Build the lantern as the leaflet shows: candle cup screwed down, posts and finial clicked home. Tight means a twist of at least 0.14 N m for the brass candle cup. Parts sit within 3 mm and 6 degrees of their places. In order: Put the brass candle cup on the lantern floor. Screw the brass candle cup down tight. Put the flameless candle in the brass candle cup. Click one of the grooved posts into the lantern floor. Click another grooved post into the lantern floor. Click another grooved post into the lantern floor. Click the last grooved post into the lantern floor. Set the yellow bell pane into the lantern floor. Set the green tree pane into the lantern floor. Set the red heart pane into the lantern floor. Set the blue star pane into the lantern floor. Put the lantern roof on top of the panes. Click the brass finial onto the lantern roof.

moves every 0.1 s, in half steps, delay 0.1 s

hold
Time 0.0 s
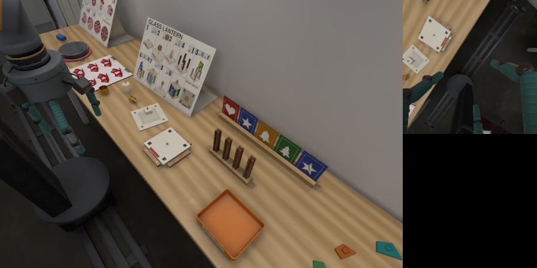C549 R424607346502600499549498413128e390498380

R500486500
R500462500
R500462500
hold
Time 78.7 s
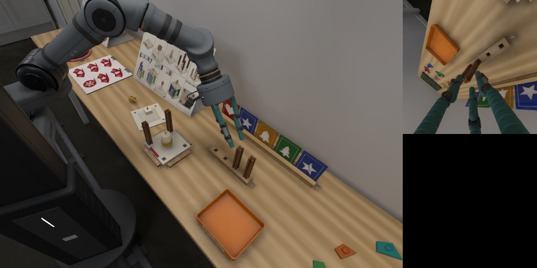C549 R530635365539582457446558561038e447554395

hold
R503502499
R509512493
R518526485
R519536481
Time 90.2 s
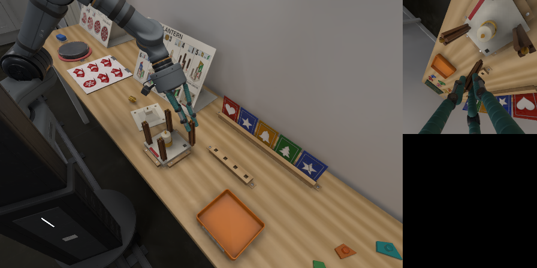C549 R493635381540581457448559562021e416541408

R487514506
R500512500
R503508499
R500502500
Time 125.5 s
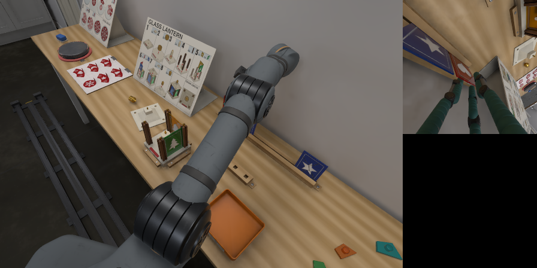C549 R533646424465585539426500433029e529578345

hold
hold
hold
hold
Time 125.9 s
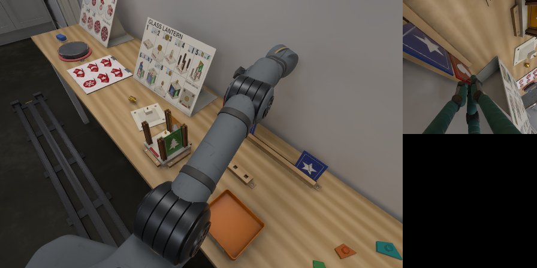C549 R533647424465585539426500433008e528579345

R500468500
R497436497500502500500
R482426485500508500500e488422473
R468430476500514500500
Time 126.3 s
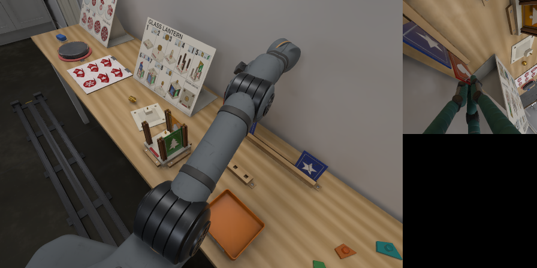C549 R533640424465585540425500434007e528575344

R470428477500524500500
R477426486499532502500
R480430491497534501500
R479432493498536499500
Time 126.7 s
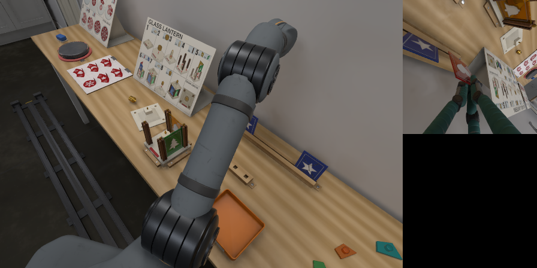C549 R527624420472584546414500448007e521553334

R475436491498536499500
R470444488498536499500
R465456484500536500500
R456466480499536502500
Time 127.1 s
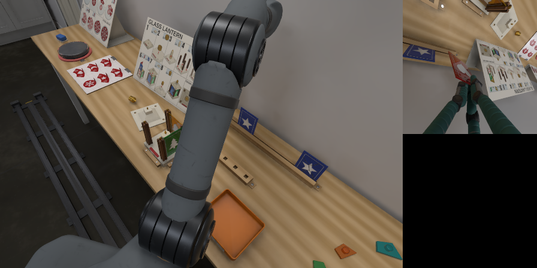C549 R521610418486585552403500474007e510539326

R445476476497536501500
R439488474498536499500
R433496472498536499500
R431498472497536501500
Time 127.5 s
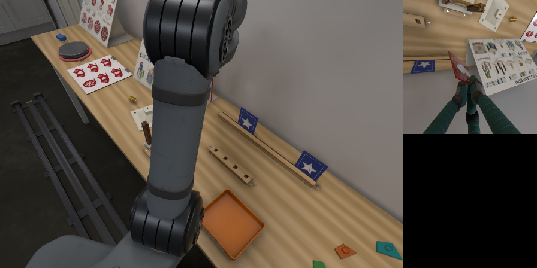C549 R510605413501584554400500501007e495530317

R430500471498538499500
R432502470498538499500
R430500469498538499500
R432502470496538499500
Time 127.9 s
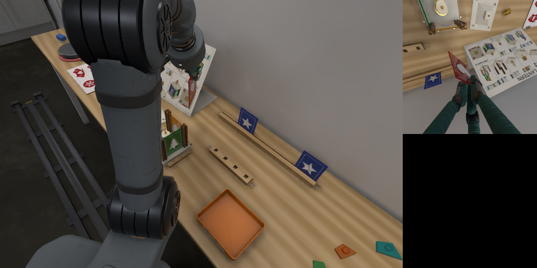C549 R495604407515584552404499529007e478526312

R434502471496538499500
R436502471498538499500
R438504470498538499500
R437508469498536499500
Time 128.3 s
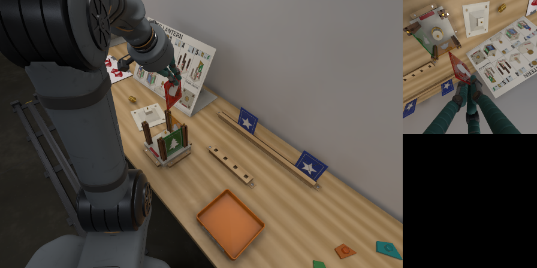C549 R480604400528585545416499554007e462525310

R440518473498534499500
R448526478499530497500
R469524487500518500500
R489518494
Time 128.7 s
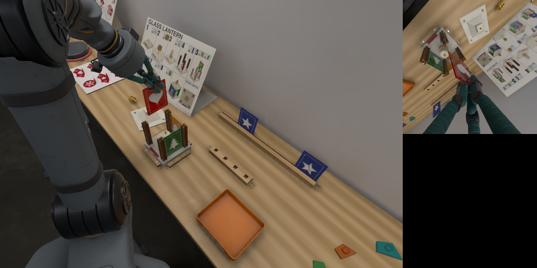C549 R467608394539585536433500574007e450526313

R501512498
R502508501
R500504500
hold
